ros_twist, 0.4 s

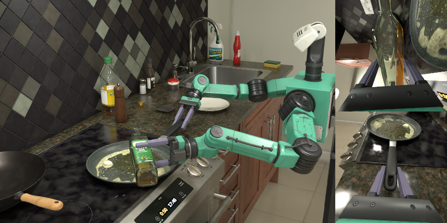R 516 265 37, 4 82 -58, 100 -5 1, 32. L 424 695 116, 72 69 -1, 4 -5 -100, 62. Camera -196 1610 670, 46 -81 -35, -87 -49 -3

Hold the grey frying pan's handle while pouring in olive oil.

right_twist: {linear: {x: 0.000, y: 0.000, z: 0.000}, angular: {x: 0.00, y: 0.00, z: 0.00}}
right_gripper: {position: 0.000}
left_twist: {linear: {x: 0.000, y: 0.000, z: 0.000}, angular: {x: 0.00, y: 0.00, z: 0.00}}
left_gripper: {position: 0.051}
